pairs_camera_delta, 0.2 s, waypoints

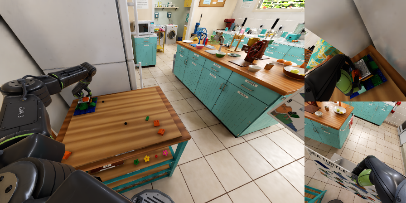R 643 -34 146, -35 53 77, 93 12 34, 0, tips 15 41 125, 19 53 126, 4 54 126, -13 52 122, -27 52 109. L -460 -24 698, 3 73 69, 96 -22 19, 11, tips 17 -28 107, 18 -64 108, 7 -45 63, -10 -43 56, -22 -42 51. Base. Head 24 41. Camera 1361, 0 -75 -66

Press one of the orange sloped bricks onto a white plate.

R: position x=-1 y=-1 z=+0 rotation rx=-0.1 ry=+0.0 rz=+0.1 grip=+1 thumb thumb_x=+5 thumb_y=+20 thumb_z=-8 index index_x=+0 index_y=-15 index_z=-6 middle middle_x=+0 middle_y=-4 middle_z=-1 ring ring_x=+1 ring_y=-2 ring_z=-1 little little_x=+1 little_y=+0 little_z=+0 | L: position x=+0 y=-6 z=-4 rotation rx=+0.3 ry=+0.2 rz=+0.0 grip=+5 thumb thumb_x=+0 thumb_y=+3 thumb_z=+0 index index_x=+0 index_y=-3 index_z=+0 middle middle_x=+0 middle_y=+2 middle_z=+6 ring ring_x=+0 ring_y=+1 ring_z=+4 little little_x=+1 little_y=+1 little_z=+4 | base forward=+0 left=+0 turn_left=+0.0 | head pan=-0.5 tilt=+0.0
